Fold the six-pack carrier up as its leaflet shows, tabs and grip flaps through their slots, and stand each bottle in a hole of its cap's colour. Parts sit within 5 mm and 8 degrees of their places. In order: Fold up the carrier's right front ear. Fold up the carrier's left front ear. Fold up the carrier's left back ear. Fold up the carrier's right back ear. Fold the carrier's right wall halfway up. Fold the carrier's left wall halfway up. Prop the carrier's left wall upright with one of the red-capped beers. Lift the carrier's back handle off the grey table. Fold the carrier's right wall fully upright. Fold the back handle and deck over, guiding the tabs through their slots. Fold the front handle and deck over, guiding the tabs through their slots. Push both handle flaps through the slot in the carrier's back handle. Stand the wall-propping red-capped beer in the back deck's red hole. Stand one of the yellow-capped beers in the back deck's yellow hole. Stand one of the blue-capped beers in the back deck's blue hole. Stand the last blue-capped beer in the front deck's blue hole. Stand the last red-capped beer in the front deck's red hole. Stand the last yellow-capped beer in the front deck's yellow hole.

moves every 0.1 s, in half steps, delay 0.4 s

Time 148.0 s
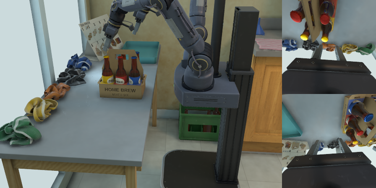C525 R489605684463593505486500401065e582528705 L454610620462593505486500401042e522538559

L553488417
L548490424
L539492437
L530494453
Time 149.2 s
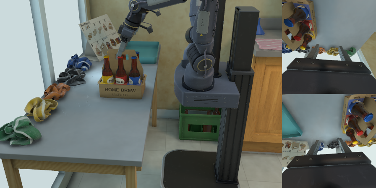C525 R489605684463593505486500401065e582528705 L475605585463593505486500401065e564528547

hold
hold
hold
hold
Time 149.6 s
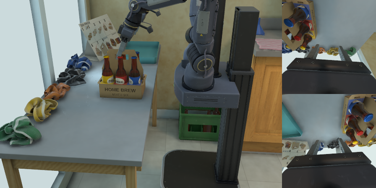C525 R489605684463593505486500401065e582528705 L475605585463593505486500401065e564528547

hold
hold
hold
hold
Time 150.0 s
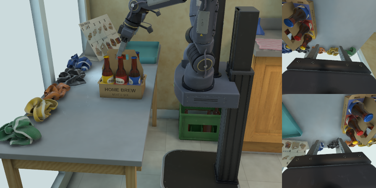C525 R489605684463593505486500401065e582528705 L475605585463593505486500401065e564528547

hold
hold
hold
hold
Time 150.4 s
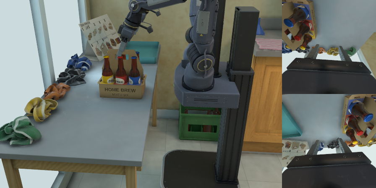C525 R489605684463593505486500401065e582528705 L475605585463593505486500401065e564528547

done
